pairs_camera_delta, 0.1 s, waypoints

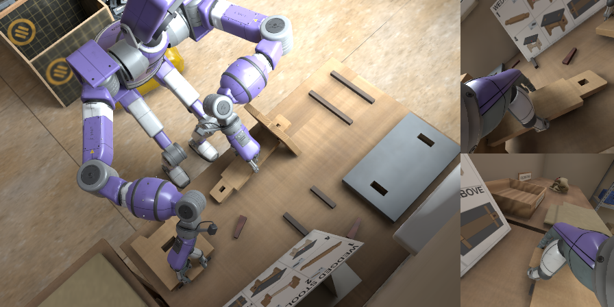R -99 339 1310, 37 65 66, -72 65 -23, 28, tips 15 16 124, 15 76 125, 6 43 72, -10 41 63. L 51 26 1420, 14 43 89, -67 -62 40, 45, tips 15 -6 124, 15 -87 125, 6 -44 67, -10 -40 59. Base. Camera 1332, -12 -45 -89

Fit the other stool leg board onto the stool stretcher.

R: position x=+0 y=-1 z=-1 rotation rx=-0.1 ry=-0.1 rz=-0.1 grip=-15 thumb thumb_x=+1 thumb_y=+20 thumb_z=-4 index index_x=+2 index_y=-19 index_z=-4 middle middle_x=+0 middle_y=+0 middle_z=-2 ring ring_x=+0 ring_y=+0 ring_z=-2 | L: position x=+0 y=+0 z=+0 rotation rx=+0.1 ry=+0.2 rz=+0.4 grip=-14 thumb thumb_x=+1 thumb_y=-21 thumb_z=-2 index index_x=+1 index_y=+20 index_z=-2 middle middle_x=+0 middle_y=+0 middle_z=-2 ring ring_x=+0 ring_y=+0 ring_z=-2 | base forward=+0 left=+0 turn_left=+0.0
